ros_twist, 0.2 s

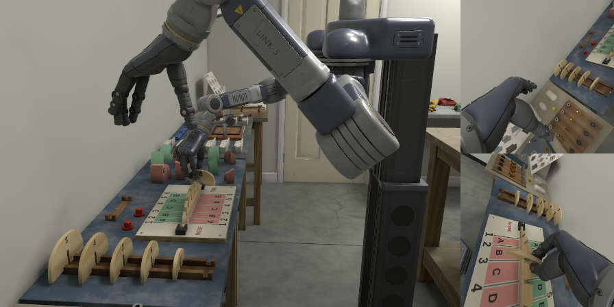R 465 -138 120, 0 -1 -100, 47 88 -1, 5, tips 14 31 124, 24 50 126, 6 52 124, -10 42 56, -22 42 51. L 411 460 421, 0 0 -100, -94 34 0, 96, tips 15 12 123, 21 -106 124, 4 -106 125, -13 -107 122, -28 -104 102. Base. Camera 238 1115 553, 8 -96 -27, -100 -9 -1

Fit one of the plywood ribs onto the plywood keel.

right_twist: {linear: {x: 0.068, y: -0.249, z: 0.007}, angular: {x: 0.01, y: -0.01, z: 0.86}}
right_gripper: {position: 0.000}
right_thumb: {thumb_x: 0.000, thumb_y: 0.000, thumb_z: 0.000}
right_index: {index_x: 0.000, index_y: 0.000, index_z: 0.000}
right_middle: {middle_x: 0.000, middle_y: 0.000, middle_z: 0.000}
right_ring: {ring_x: 0.000, ring_y: 0.000, ring_z: 0.000}
right_little: {little_x: 0.000, little_y: 0.000, little_z: 0.000}
left_twist: {linear: {x: 0.000, y: 0.000, z: 0.000}, angular: {x: 0.00, y: 0.00, z: 0.00}}
left_gripper: {position: 0.096}
left_thumb: {thumb_x: 0.000, thumb_y: 0.000, thumb_z: 0.000}
left_index: {index_x: 0.000, index_y: 0.000, index_z: 0.000}
left_middle: {middle_x: 0.000, middle_y: 0.000, middle_z: 0.000}
left_ring: {ring_x: 0.000, ring_y: 0.000, ring_z: 0.000}
left_little: {little_x: 0.000, little_y: 0.000, little_z: 0.000}
cmd_vel: {linear: {x: 0.000, y: 0.000}, angular: {z: 0.00}}
